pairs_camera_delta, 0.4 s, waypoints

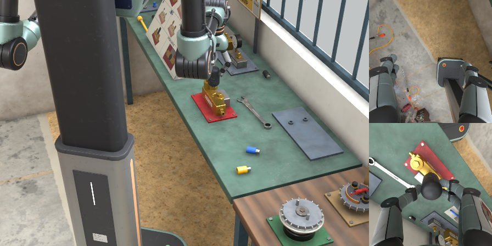R 103 -180 1763, 1 81 58, -92 -22 33, 33, tips 0 -25 145, 12 25 146, -12 25 146. L -408 -265 1809, 0 63 78, 97 20 -16, 126, tips 0 75 145, 12 -74 147, -12 -74 147. Base. Camera 1043, -1 -81 -59

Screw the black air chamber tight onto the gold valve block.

R: position x=+1 y=+5 z=+2 rotation rx=+0.0 ry=+0.1 rz=+0.1 grip=-15 thumb thumb_x=+0 thumb_y=+19 thumb_z=-7 index index_x=+0 index_y=-15 index_z=-4 middle middle_x=+0 middle_y=-15 middle_z=-4 | L: position x=+0 y=+0 z=+0
